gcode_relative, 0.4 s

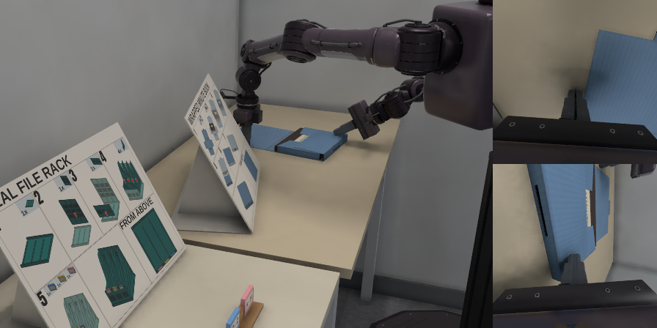R 537 11 36, 73 41 -55, 48 27 83, 0. L 631 300 12, 0 1 -100, 57 -82 -1, 1. Base. Camera -880 1313 650, 77 -52 -36, -55 -84 3

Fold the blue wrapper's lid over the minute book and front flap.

T1 G91 G1 X0.0 Y0.0 Z0.0 A0.0 B0.0 C0.0 S5.9
T2 G91 G1 X2.6 Y-4.7 Z0.6 A-0.3 B0.0 C0.1 S5.7
